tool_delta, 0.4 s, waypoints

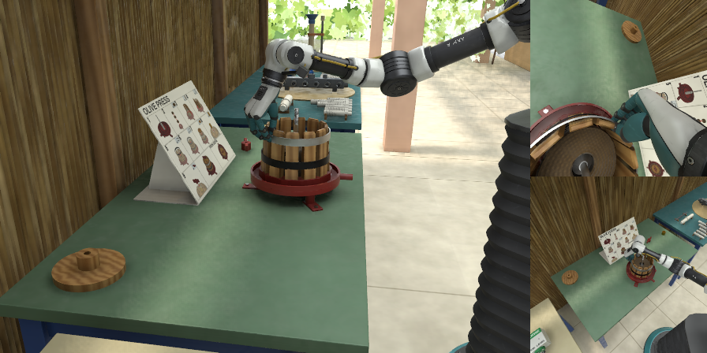R 10 379 1283, 20 96 20, -78 28 -56, 0, tips 15 39 124, 21 51 125, 2 50 125, -12 45 121, -27 49 110. Base. Camera 560, 0 36 93, 100 0 0

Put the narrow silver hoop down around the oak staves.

R498499501501500500500t502532484i498481491m503490494r500498500l500500500 B500500500
